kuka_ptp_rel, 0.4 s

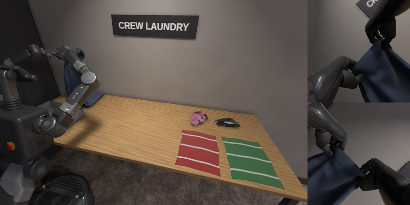R joints 134 17 -77 75 -119 67 -138, 643 3 448, 60 9 -80, 74 32 59, 0, tips 16 48 120, 19 62 126, 3 59 125, -13 54 122, -28 55 109. L joints 140 37 -88 86 70 -60 39, 640 138 437, 60 -5 -80, -76 27 -59, 1, tips 18 -46 121, 23 -63 126, 4 -60 125, -13 -55 121, -27 -57 109. Torso joints 157. Base. Camera -387 -881 733, 85 19 -50, 23 -97 2

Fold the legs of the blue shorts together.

R: PTP_REL {A1 -3.29, A2 -0.39, A3 -1.13, A4 -4.10, A5 -1.22, A6 -4.74, A7 -2.64}
L: PTP_REL {A1 -2.95, A2 -3.35, A3 -2.09, A4 -5.14, A5 -1.81, A6 4.44, A7 -0.27}
L: GRIP(0.0)
